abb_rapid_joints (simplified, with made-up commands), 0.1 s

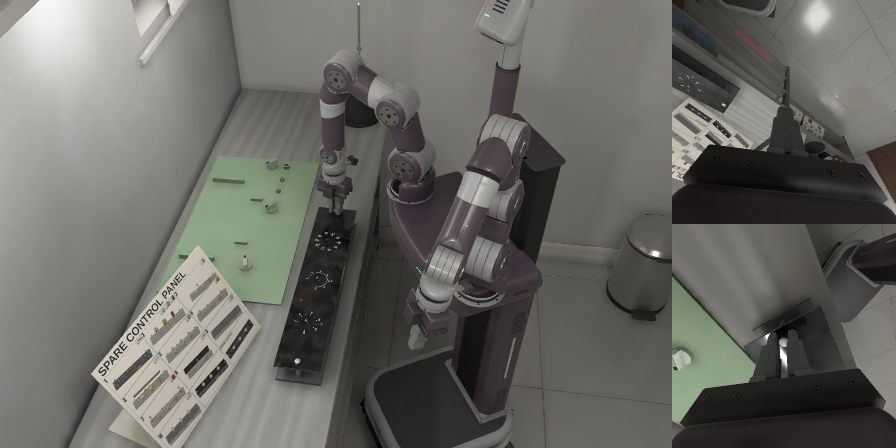R joints 50 17 39 122 -1 2 -89, 216 -372 903, -1 0 -100, -65 76 1, 14. L joints 37 -11 8 131 11 44 -45, 291 330 1145, 21 0 -98, 1 100 0, 0. Torso joints 760. Base. Camera 712 1081 2309, -23 -68 -69, -94 35 -3
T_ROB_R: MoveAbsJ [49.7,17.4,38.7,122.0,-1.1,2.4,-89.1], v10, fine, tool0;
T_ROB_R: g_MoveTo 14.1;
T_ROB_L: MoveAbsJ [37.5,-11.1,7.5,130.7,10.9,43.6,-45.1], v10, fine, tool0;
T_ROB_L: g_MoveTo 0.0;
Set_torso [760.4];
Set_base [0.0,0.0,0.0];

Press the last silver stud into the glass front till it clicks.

T_ROB_R: MoveAbsJ [50.8,18.7,37.5,122.5,-0.6,1.5,-90.6], v60, fine, tool0;
T_ROB_R: g_MoveTo 0.2;
T_ROB_L: MoveAbsJ [37.3,-11.3,7.5,130.9,10.8,43.7,-44.8], v10, fine, tool0;
